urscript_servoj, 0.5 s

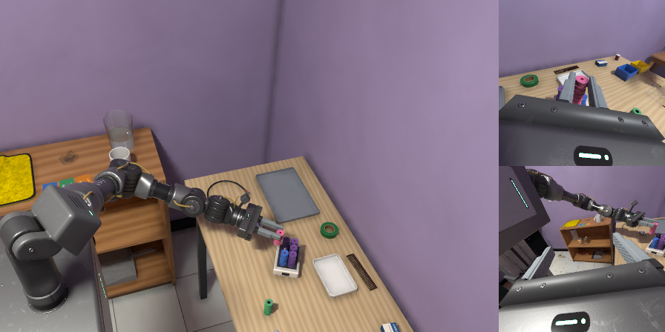R joints 51 46 -47 107 -53 47 -127, 428 -111 1139, -34 94 -8, 94 34 -2, 110. L joints 36 54 -60 87 4 10 -125, 661 311 970, 80 -58 -15, -60 -80 -8, 24. Torso joints 809. Camera 202 -546 2156, 27 68 -68, 94 -33 5
servoj([0.8840, 0.7950, -0.8224, 1.8696, -0.9165, 0.8135, -2.2132]) # right
rq_move(0) # right
servoj([0.6265, 0.9410, -1.0521, 1.5209, 0.0754, 0.1722, -2.1765]) # left
rq_move(200) # left
set_torso([0.809])

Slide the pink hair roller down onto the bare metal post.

servoj([0.8832, 0.7953, -0.8218, 1.8710, -0.9158, 0.8131, -2.2125]) # right
servoj([0.5649, 0.8537, -1.0054, 1.4190, 0.1940, 0.2456, -2.1405]) # left
rq_move(255) # left
